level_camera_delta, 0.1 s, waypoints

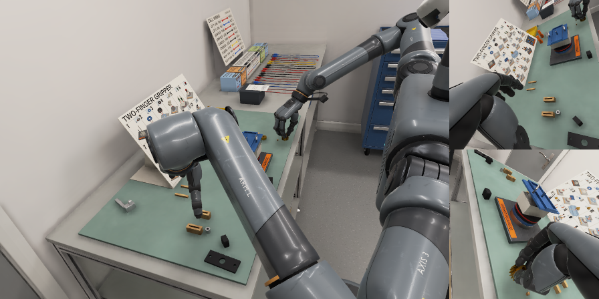R 189 587 963, -6 100 -2, -91 -6 -41, 5, tips 17 35 123, 24 56 124, 6 56 124, -13 40 59. L -108 408 459, -1 100 0, 27 0 -96, 96, tips 17 22 117, 30 -115 118, 6 -116 119, -19 -116 116. Base. Camera 660, -5 55 83, 100 9 0

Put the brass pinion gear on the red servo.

R500491500500500500495t502507498i500496499m500497498r500501499 L500500500500500500499t500500500i500500500m500499500r500500500 B500500500
